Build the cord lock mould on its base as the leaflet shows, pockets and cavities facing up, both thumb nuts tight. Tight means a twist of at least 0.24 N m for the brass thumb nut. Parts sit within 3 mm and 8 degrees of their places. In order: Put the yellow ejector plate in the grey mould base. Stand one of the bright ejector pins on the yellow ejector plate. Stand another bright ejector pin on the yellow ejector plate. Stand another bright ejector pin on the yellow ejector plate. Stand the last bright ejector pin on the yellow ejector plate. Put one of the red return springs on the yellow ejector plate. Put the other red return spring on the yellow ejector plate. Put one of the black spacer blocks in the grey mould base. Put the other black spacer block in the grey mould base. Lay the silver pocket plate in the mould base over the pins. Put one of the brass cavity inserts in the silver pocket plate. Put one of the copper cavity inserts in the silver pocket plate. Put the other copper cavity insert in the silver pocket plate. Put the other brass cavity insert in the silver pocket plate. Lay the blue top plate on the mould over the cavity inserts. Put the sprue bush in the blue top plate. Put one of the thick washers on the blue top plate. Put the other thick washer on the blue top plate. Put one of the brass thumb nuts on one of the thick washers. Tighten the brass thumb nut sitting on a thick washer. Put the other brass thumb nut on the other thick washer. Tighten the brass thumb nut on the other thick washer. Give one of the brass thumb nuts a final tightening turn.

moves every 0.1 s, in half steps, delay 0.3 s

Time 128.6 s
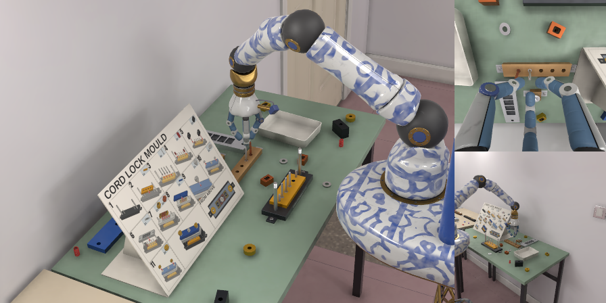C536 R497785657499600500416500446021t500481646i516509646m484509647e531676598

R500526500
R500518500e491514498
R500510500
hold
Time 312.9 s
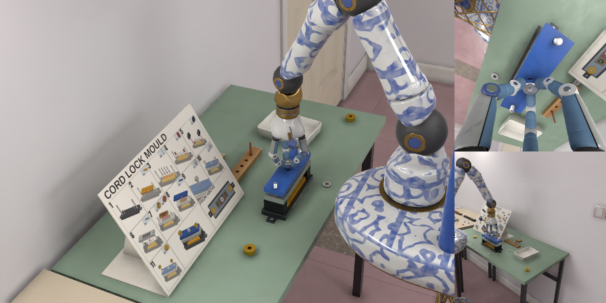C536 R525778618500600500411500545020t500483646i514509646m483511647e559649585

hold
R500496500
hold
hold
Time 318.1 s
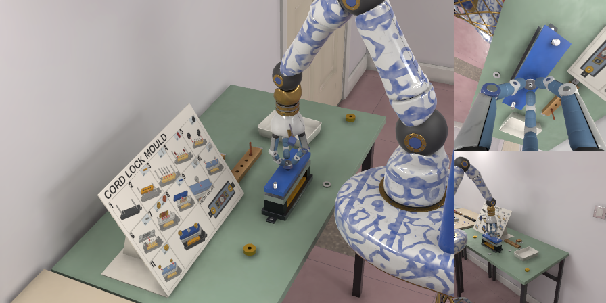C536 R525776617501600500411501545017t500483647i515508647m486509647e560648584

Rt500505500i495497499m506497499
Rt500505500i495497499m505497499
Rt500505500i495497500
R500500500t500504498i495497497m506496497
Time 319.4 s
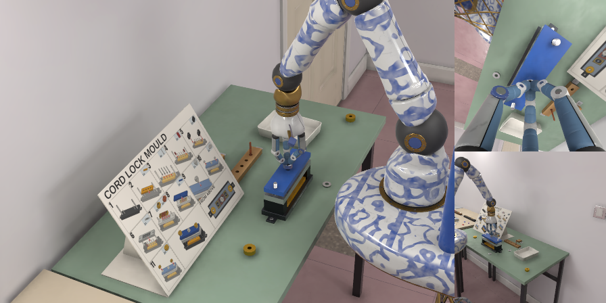C536 R525777617501600500411500545000t500492647i507504647m494503647e559648584

R500518500
R501522498i483491489m517490489
R501524498
R500526500
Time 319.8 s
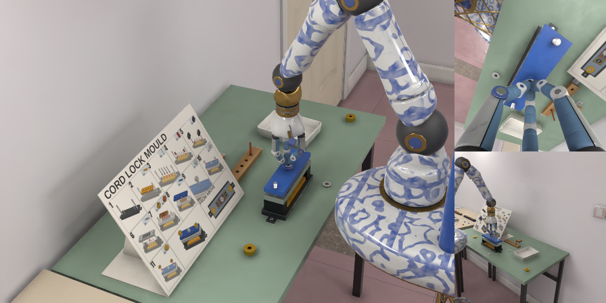C536 R525777617501600501411500545000t500493647i506503647m495503647e558649585

R500526500
R500528500
R500530500
R501528498t500513493
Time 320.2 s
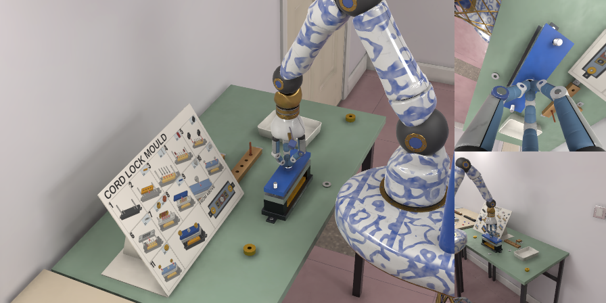C536 R525779617500600501411500545000t500493647i506503647m495503647e558649585

R500530500
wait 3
R501520498
R501510498
R501494498
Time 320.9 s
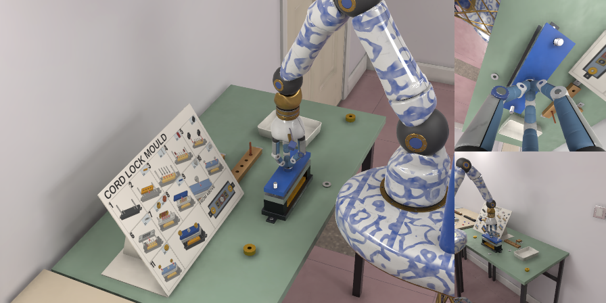C536 R525779617500600501411500546000t500493647i506503647m495503647e557650586

R501480498
R500466500
R500462500
R500468500
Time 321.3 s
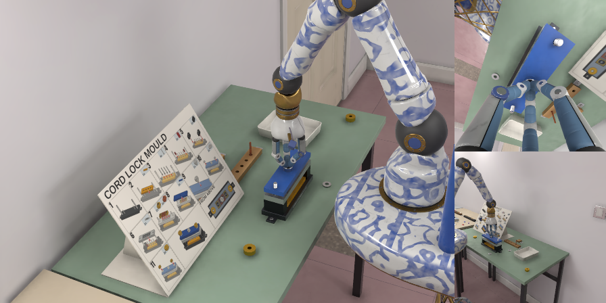C536 R525778617501600500411501545000t500493647i506503647m495503647e558649585

R500480500
R499488502
R500494500
Rt500507496i490495495m510494494
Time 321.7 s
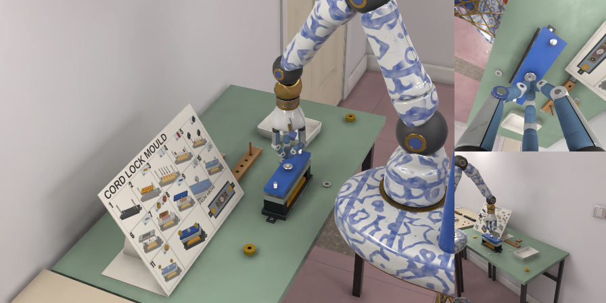C536 R525771617501600500411500545000t500493647i506503647m495503647e563646582

Rt500504498i495497497m506497497
hold
Rt500504498
hold
hold
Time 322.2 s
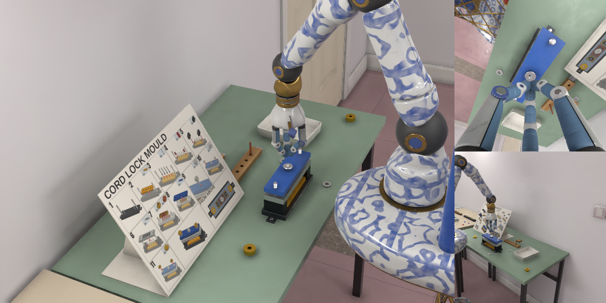C536 R525770617501600500411501545000t500492647i507503647m494504648e564646581

Rt500500499i498499498m502499498
Rt500482506i515508505m485509505
Rt500457507i533519507m464521507
Rt500436501i554531503m442534501
Rt500444494i552530495
hold
Ri518511494m483510494
Rt500495498m491505496
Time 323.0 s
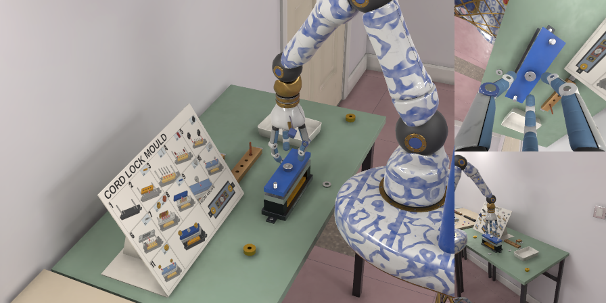C536 R525770617501600500411501545095t500441653i546526654m453528654e564646581

Rt500498499i502502499
hold
R502494501t500511500i494497499m504497499
R508486503t500514500i490494499m509494499
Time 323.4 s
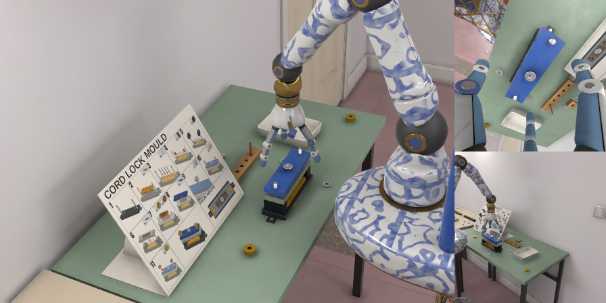C536 R525770617501600500411501545142t500418647i572541647m430541648e564646581

R524478509m509494500
R546474516t500507500i491495500m509494500
R573480527t500505500i490494500m510494500
R595492537t500505500i489494500m510495500
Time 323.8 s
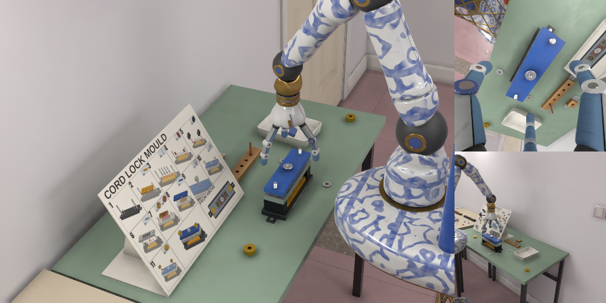C536 R525769617501600500411500545133t500427647i565538647m434538647e565645581

R595524537500500500500t500505500i490494500m510495500
R579568529t500506500i490494500m510494500
R551602520t500507500i489494500m510494500
R528618512t500508500i490494499m510494500
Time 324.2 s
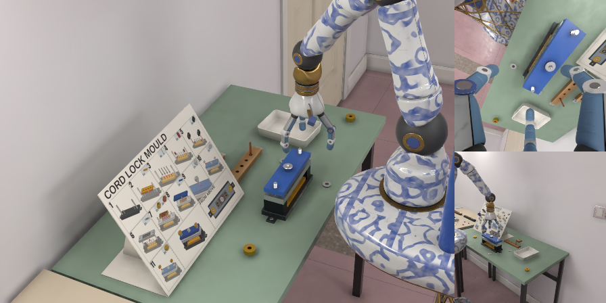C536 R542765624500600500411500545107t500436647i552530647m448530647e575642581

R515610504t500508500i490494495m510494496
R507594501t500508500i490494491m510494492
R502568501t500508500i489494488m510494488
R500544500t500510497i490494490m510494489
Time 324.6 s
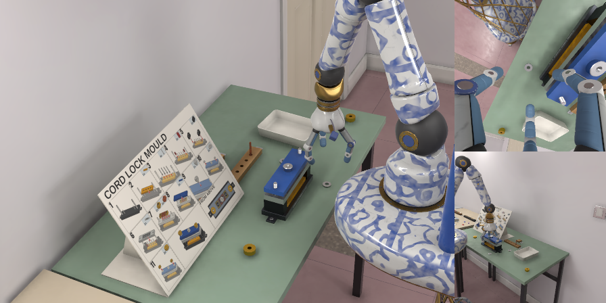C536 R552784627500600500411500545086t500443647i541524646m458524647e567648594

R501524498t500512492i491495494m509495493
Rt500512489i497498498m503498497
R498500499499500502500t500512489i497498500m503498499
Rt500510493m502499500
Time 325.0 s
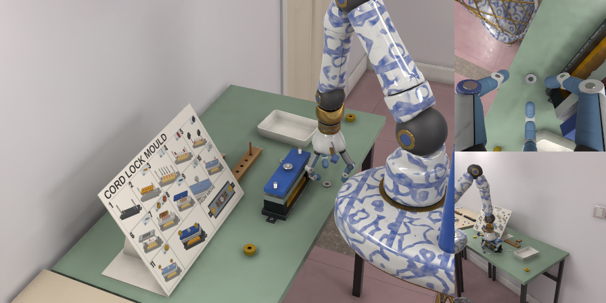C536 R553799628501600500411501545058t500454646i528516635m471516635e561658608

R500500500t500507498i499500500m501500500
Rt500497503i496498498m504498498
Rt500494502i499500500m501500500
Rt500500498
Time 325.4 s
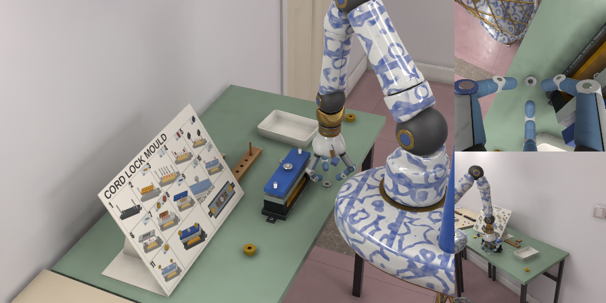C536 R553801627500600500411500545040t500470634i523513633m476514632e561659609

Rt500504497i501501501
hold
Rt500504499
hold
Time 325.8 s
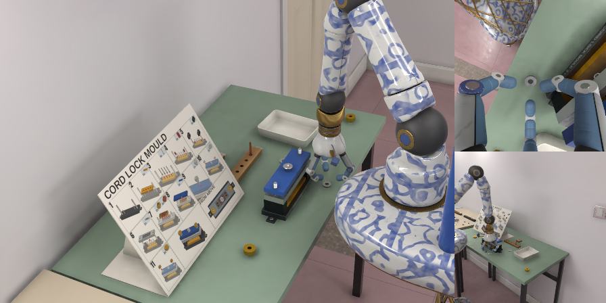C536 R553801627500600500411500545039t500468635i521513632m478513632e561659609

hold
R500506500
R498514499
R498524499
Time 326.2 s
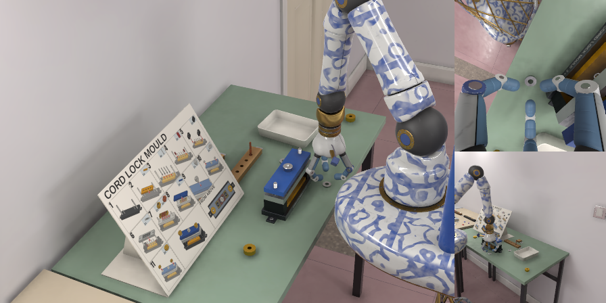C536 R553801627500600500411500545036t500474632i522513633m478513632e561659609

R498528499
R500528500
R500526500
R500518500
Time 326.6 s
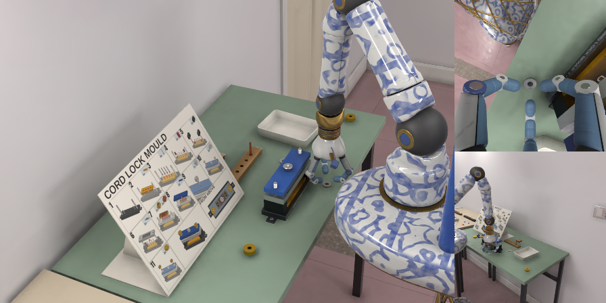C536 R553803627500600500411500545036t500474632i522513633m478513632e560661611

R500510500
hold
hold
Ri501500501m500500501
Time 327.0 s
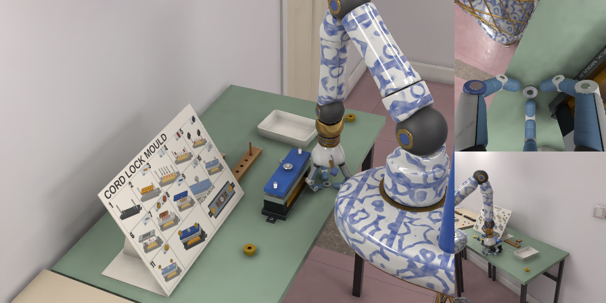C536 R553809627500600499411500545035t500474632i522513632m478513632e558666616

Rt500500501
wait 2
Rt500504501i496498501m504498501
hold
Rt500504500i496498500m504498500
Rt500503500i496497500m504497500
Rt500503500i496497500m504497500
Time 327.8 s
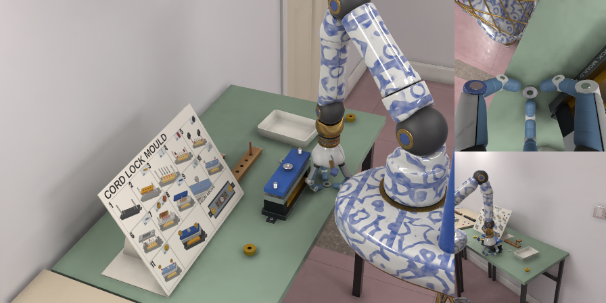C536 R553809627500600500411500545032t500476633i521512633m479512632e558666616

Rt500503500i496498500m504498500
Rt500503500i496498500m504498500
Rt500503501i500500501m500500501
Rt500499500i499500500m501500500
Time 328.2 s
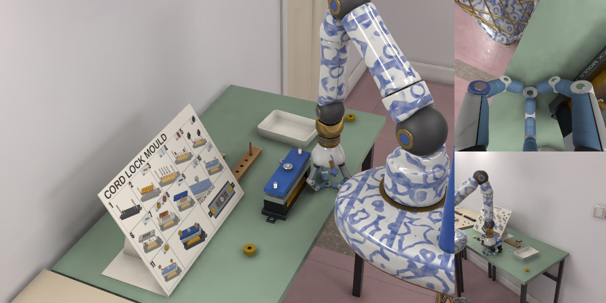C536 R553809627500600500411500545022t500480632i516509632m484509632e558666616

Rt500501499i497498498m503498498
Ri496497497m504497497
Rt500502499i495498498m505497498
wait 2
R501492498t500502499m504498498
R501478498
R500456500
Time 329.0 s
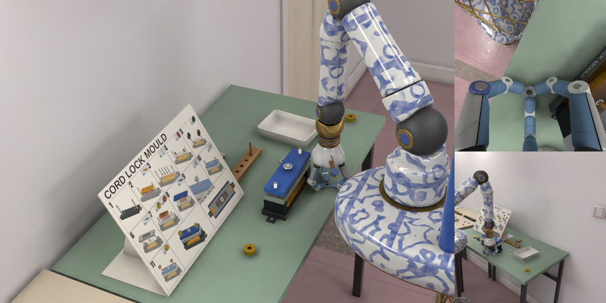C536 R553809627500600500411500545018t500482632i514508632m486508632e558666616

R496436502
R492412504e512438417
R481396508e517438404
R458402518
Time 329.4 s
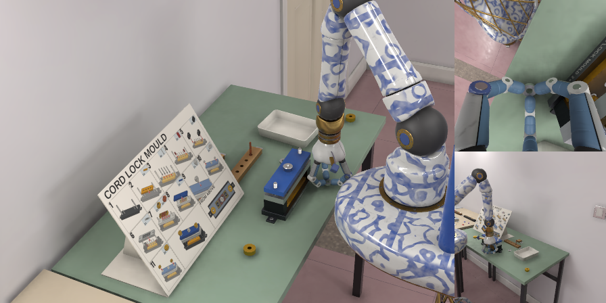C536 R553804627500600500411500545018t500482632i514508632m486508632e560662612

R439418528
R432446531
R438468527i497497498
R454484520
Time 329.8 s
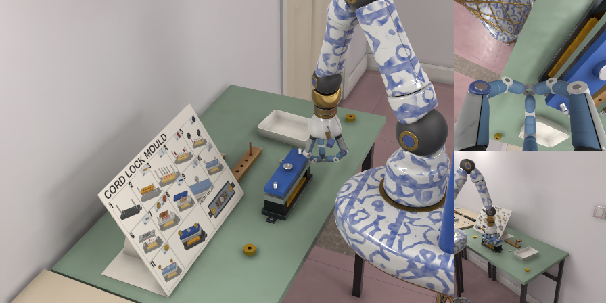C536 R548784629499600500411499545018t500482632i514508632m486508632e564650595

R470492515
R487496507
hold
R500500500
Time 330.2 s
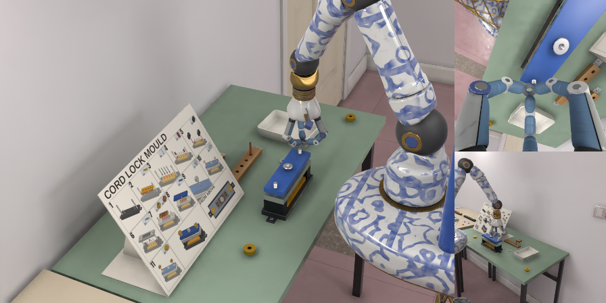C536 R536776635500600499411500545018t500481632i514508632m486508632e561650591

hold
hold
hold
R502508501
R502518504
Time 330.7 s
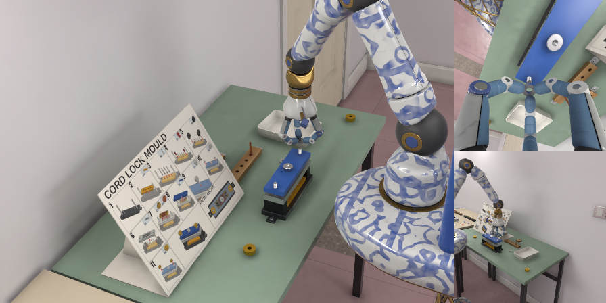C536 R534776636500600500411500545018t500481632i514508632m486508632e560650591

R499522504
R500520503
R500514500
R500510500
R500510500
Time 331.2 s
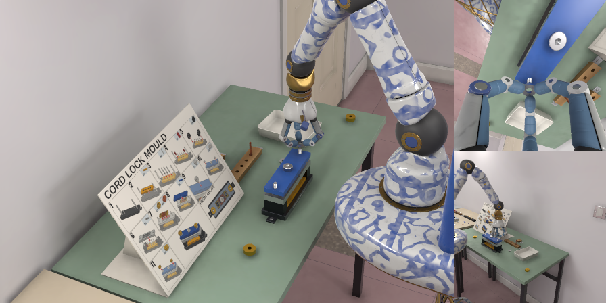C536 R534779636500600499411500546018t500481632i514508632m486508632e558652594

R500510500
R500508500i497496497
R502506501
hold
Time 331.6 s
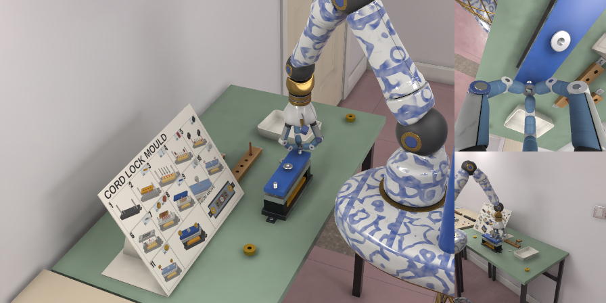C536 R534782636500600500411500545018t500481632i514508632m486508632e557653595

R500500500
Rt500502499i498498498m501499499
hold
Ri498498499
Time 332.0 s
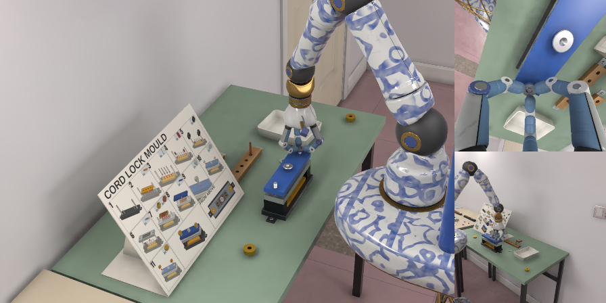C536 R534783636500600500411500545018t500481632i514507632m486508632e557654596

hold
hold
R500504500
R500508500
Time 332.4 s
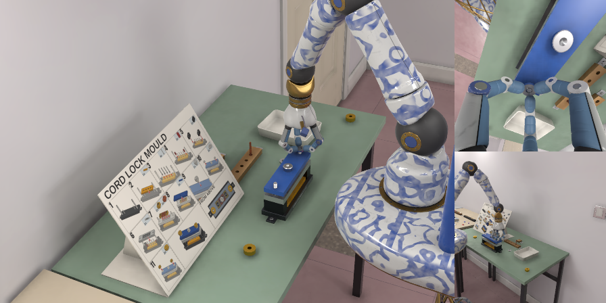C536 R534783636500600500411500545018t500481632i514507632m486508632e557654596

R500510500
R500510500
R500508500
R500506500
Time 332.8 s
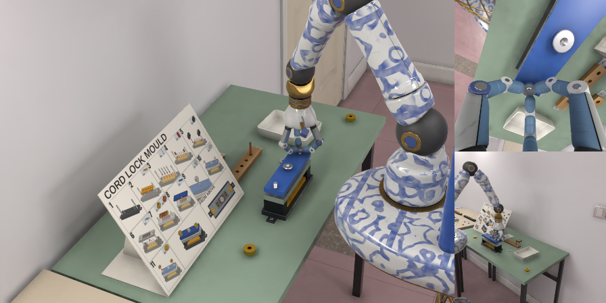C536 R534784636500600500411500546018t500481632i514507632m486508632e556654596

hold
hold
Rt500501499i499499499m500499500
Rt500500501i500499500m501500500
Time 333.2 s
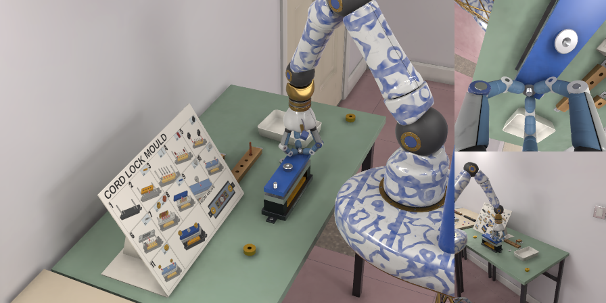C536 R534785636500600500411500546018t500481632i514507632m486508632e556655597

Rt500499500i501500500m499501500
Rt500498500i502501500m498501500
Rt500497500i503502500m497502500
Rt500496500i503502500m497502500
Rt500494500i507505500m494504500
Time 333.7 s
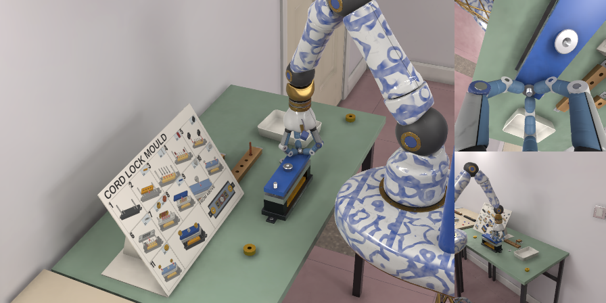C536 R534786636500600500411500546018t500481632i515507632m486508632e556655597

Rt500496500
Ri504504501m495503501
hold
hold
